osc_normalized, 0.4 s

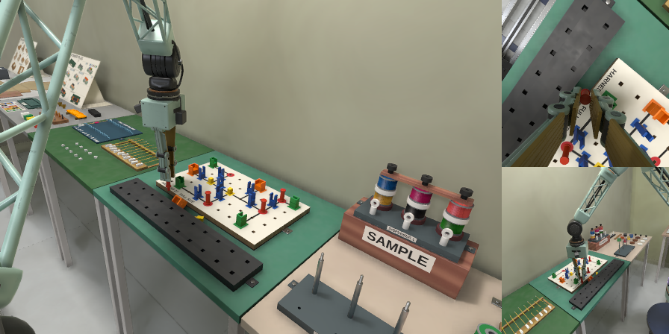R 599 515 74, 0 1 -100, 87 50 1, 17. Base. Camera 103 -249 530, 69 58 -43, 67 -74 7

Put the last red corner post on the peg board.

[0.363, -0.056, 0.249, -0.009, 0.004, 0.091, 0.89, 0.000, 0.000, 0.000]
